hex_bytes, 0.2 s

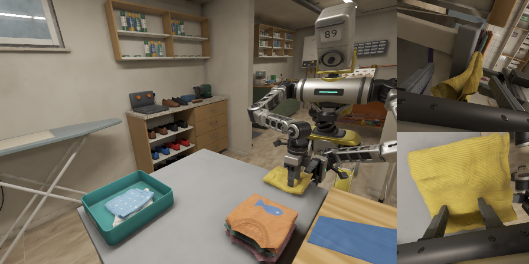R 347 436 626, 0 100 0, 71 0 70, 56. L 414 460 646, -79 20 -58, -14 -98 -15, 104. Base. Camera 460, -2 31 95, 100 7 0

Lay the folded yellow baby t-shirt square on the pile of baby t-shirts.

8008008008008008007E57FF8067FE8008008000F1800800800
